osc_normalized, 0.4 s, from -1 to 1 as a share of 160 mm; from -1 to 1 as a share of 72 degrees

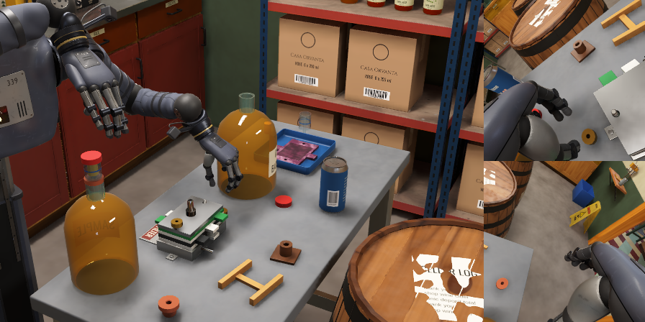R 494 34 459, 0 0 -100, 100 0 0, 96, tips 15 -12 123, 21 106 124, 4 106 125, -13 107 122, -28 104 102. L 361 439 98, 0 -1 -100, -94 -34 0, 36, tips 15 -21 124, 24 -72 125, 6 -72 125, -10 -40 66, -21 -39 59. Camera 1517 -562 987, -65 60 -47, 68 73 0

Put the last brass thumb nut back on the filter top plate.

[0.000, 0.000, 0.000, 0.000, 0.000, 0.000, -1.00, 0.000, 0.000, 0.000, 0.000, 0.000, 0.000, 0.000, 0.000, 0.000, 0.000, 0.000, 0.000, 0.000, 0.000, 0.000, 0.002, 0.010, -0.259, -0.001, -0.007, 0.233, 0.26, 0.000, 0.000, 0.000, 0.000, 0.000, 0.000, 0.000, 0.000, 0.000, 0.000, 0.000, 0.000, 0.000, 0.000, 0.000]
